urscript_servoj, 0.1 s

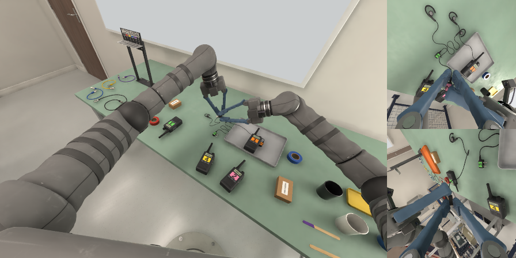R joints 50 41 -50 93 -91 64 -137, 592 -65 178, 17 87 -46, -45 -34 -82, 8. L joints 72 2 -53 55 111 -117 89, 633 -59 166, -8 -36 -93, 8 -93 35, 3. Camera 98 9 625, 67 8 -74, 11 -99 0
servoj([0.8731, 0.7230, -0.8759, 1.6235, -1.5896, 1.1240, -2.3849]) # right
rq_move(238) # right
servoj([1.2579, 0.0328, -0.9319, 0.9666, 1.9407, -2.0436, 1.5492]) # left
rq_move(249) # left

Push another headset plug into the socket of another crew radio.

servoj([0.8733, 0.7228, -0.8762, 1.6232, -1.5893, 1.1244, -2.3859]) # right
rq_move(255) # right
servoj([1.2582, 0.0320, -0.9320, 0.9653, 1.9408, -2.0439, 1.5492]) # left
rq_move(208) # left
